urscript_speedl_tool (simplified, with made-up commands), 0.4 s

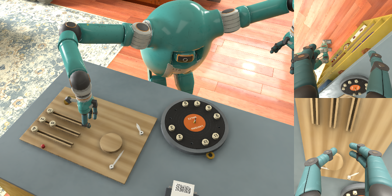R -240 898 656, 0 100 -3, 16 3 99, 30, tips 0 -24 146, 12 24 147, -12 23 147. L 630 801 930, 0 100 0, 23 0 -97, 126, tips 0 75 145, 12 -74 147, -12 -74 146. Base. Camera 986, 0 75 66, 100 0 0

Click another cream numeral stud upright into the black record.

right: speedl(in_tool([0.285, -0.008, 0.002, -0.03, 0.01, 0.33]), a=5)
right: rq_move(194)
right: set_thumb([0.000, 0.000, 0.000])
right: set_index([0.000, 0.000, 0.000])
right: set_middle([0.000, 0.000, 0.000])
left: speedl(in_tool([0.000, 0.000, 0.000, 0.00, 0.00, 0.00]), a=5)
left: rq_move(0)
left: set_thumb([0.000, 0.000, 0.000])
left: set_index([0.000, 0.000, 0.000])
left: set_middle([0.000, 0.000, 0.000])
set_base([0.000, 0.000, 0.000])
